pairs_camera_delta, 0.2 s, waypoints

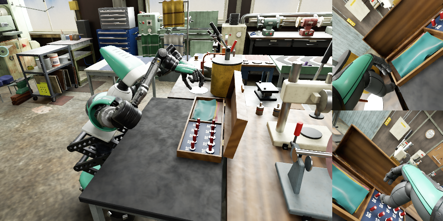R 144 -123 1043, 37 86 36, 92 -28 -29, 34, tips 15 22 124, 24 71 125, 7 71 126, -10 41 66, -22 39 59. L 147 -183 1294, 19 89 42, -91 0 42, 28, tips 15 -25 124, 24 -68 126, 6 -68 125, -10 -40 66, -21 -39 59. Base. Camera 606, -3 -88 -47

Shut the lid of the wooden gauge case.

R: position x=-5 y=-22 z=-17 rotation rx=-0.2 ry=+0.4 rz=-0.7 grip=-1 thumb thumb_x=+0 thumb_y=+0 thumb_z=+0 index index_x=+0 index_y=+0 index_z=+0 middle middle_x=+0 middle_y=+0 middle_z=+0 ring ring_x=+0 ring_y=+0 ring_z=-1 little little_x=+0 little_y=+0 little_z=-1 | L: position x=-21 y=-15 z=+6 rotation rx=+0.7 ry=-0.5 rz=+0.9 grip=-1 thumb thumb_x=+0 thumb_y=+1 thumb_z=+0 index index_x=+0 index_y=+0 index_z=+0 middle middle_x=+0 middle_y=+0 middle_z=+0 ring ring_x=+0 ring_y=+0 ring_z=+0 little little_x=+0 little_y=+0 little_z=+0 | base forward=+0 left=+1 turn_left=+0.0
